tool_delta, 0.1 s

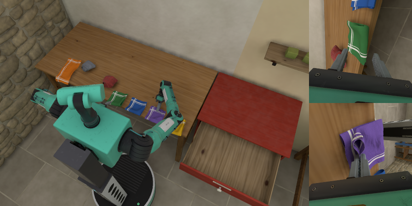R -28 1560 889, -31 74 -60, -34 -67 -66, 2. L -413 1520 904, 38 57 73, -25 82 -51, 59. Base. Camera 2385, -3 85 52, 100 4 0

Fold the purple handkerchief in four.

R500499501500500500501 L500500500 B500500500
